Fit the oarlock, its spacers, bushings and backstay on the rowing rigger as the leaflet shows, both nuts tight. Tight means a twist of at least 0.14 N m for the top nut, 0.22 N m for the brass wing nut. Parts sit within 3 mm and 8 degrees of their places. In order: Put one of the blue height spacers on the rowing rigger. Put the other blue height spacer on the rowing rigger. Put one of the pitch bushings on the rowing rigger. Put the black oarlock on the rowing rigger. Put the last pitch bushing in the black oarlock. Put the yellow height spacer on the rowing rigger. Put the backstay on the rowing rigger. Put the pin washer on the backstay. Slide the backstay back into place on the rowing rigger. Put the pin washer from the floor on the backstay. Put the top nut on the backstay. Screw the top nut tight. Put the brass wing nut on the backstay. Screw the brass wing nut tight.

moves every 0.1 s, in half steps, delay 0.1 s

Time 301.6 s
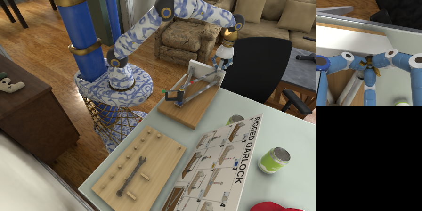C548 R588630436501600500558500418009t500487633i515504633m493505631e509554433

R505500505500502502500t500498500i501502500m498502500
Rt500498500i502502500m497502500
Rt500491500i506506499m490505501
Rt500485500i511510499m486507501
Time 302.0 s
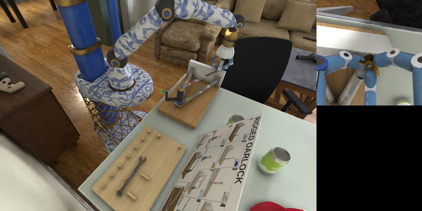C548 R589630436500600500557500418014t500484633i517506633m491508631e509555433

Rt500483500i507507499m487506501
Rt500485501i503504500
Rt500495499
Rt500503499m498500500
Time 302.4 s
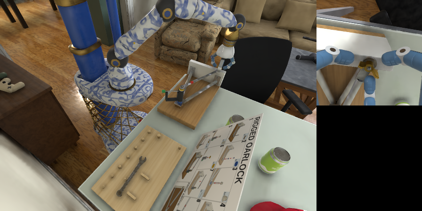C548 R589630437500600500557500418042t500467633i525514632m477514632e509555434

Rt500506499
Rt500505500
hold
hold
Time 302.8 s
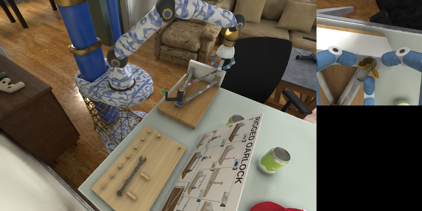C548 R589630437500600500557500418039t500472632i524514632m476514632e509555434

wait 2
R500476500
R500452500500500498500t500497500i503502500m497502500
R496444501499500486500t500493504i508505505m492505505
R494444499500500473500t500489510i509505510m491505510
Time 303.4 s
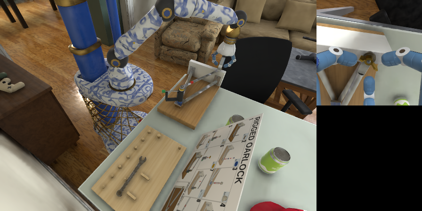C548 R589625437501600500557500418040t500472632i524514632m476514632e508554434

R490448500501500469500t500485514i510506512m490506512
R490456500501500467500i508505509m491505509
R487460499501500467500i506504505m494504505
R484462500501500467500t500495502
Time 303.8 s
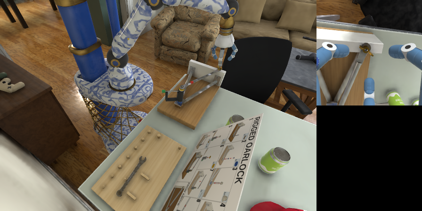C548 R588614437523597500555487418068t500457645i536521644m464521644e494542434

R481466498501500467500t500499499
R477468499501500467500t500500499
R469470499501500467500
R463474500501500469500
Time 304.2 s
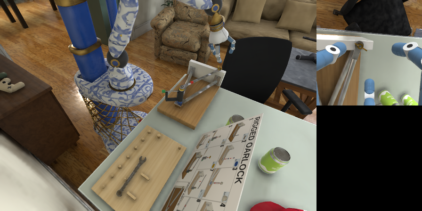C548 R584606437550587501549472418075t500454646i539523646m461523646e471532434

R463486500500500475500
R467498499500500482500
R481502498
hold
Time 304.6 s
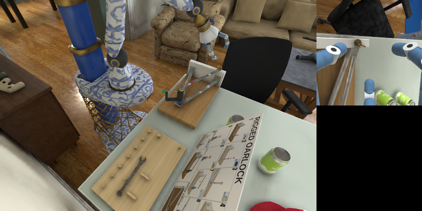C548 R577603437564577501544464418075t500455646i539523646m461523646e460530435

hold
hold
hold
hold
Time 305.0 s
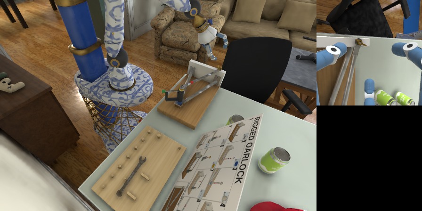C548 R577603437564577501544464418075t500455646i539523646m461523646e460530435

hold
hold
hold
hold
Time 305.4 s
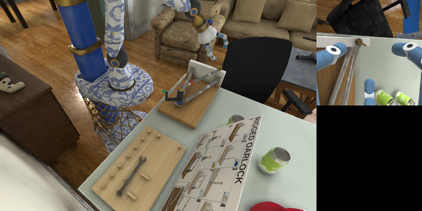C548 R577603437564577501544464418075t500455646i539523646m461523646e460530435

hold
hold
hold
hold
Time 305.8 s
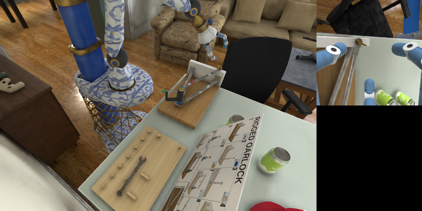C548 R577603437564577501544464418075t500455646i539523646m461523646e460530435

done
